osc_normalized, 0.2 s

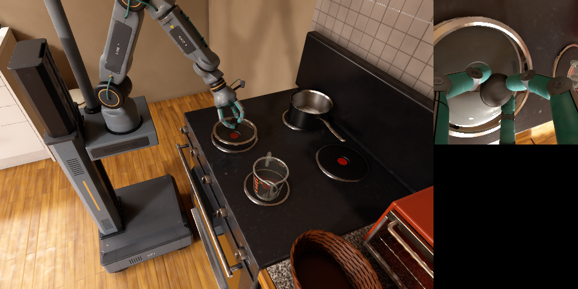R 487 -270 994, 35 -44 -83, -42 -86 28, 26, tips 0 -27 146, 8 5 139, -22 16 146. Camera 113 -1005 1656, 26 67 -69, 93 -36 0

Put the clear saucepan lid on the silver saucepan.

[-0.002, 0.001, 0.148, 0.000, 0.000, 0.000, 0.84, 0.000, 0.000, 0.000, 0.002, 0.006, 0.002, -0.003, -0.010, 0.000]
